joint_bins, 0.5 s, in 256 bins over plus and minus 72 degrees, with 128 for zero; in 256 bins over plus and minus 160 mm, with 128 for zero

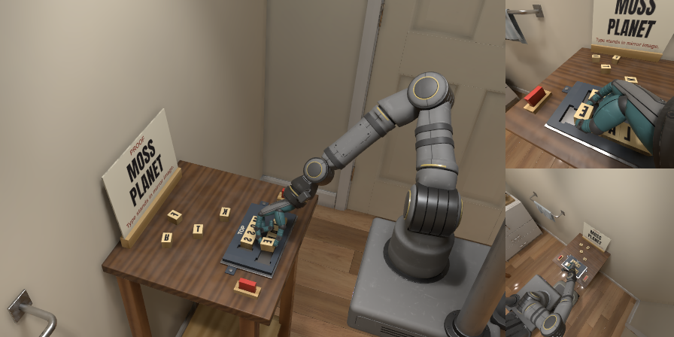R joints 83 54 65 134 -10 7 -9, 410 37 46, -12 66 -75, 99 0 -16, 17, tips 13 18 104, 13 57 105, 6 38 53. Torso joints 578. Base. Camera 158 845 1021, 26 -71 -66, -94 -35 1

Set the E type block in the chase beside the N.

126 130 125 127 127 128 127 5 128 128 128 128 128 128 128 128 128 128 128 128 128
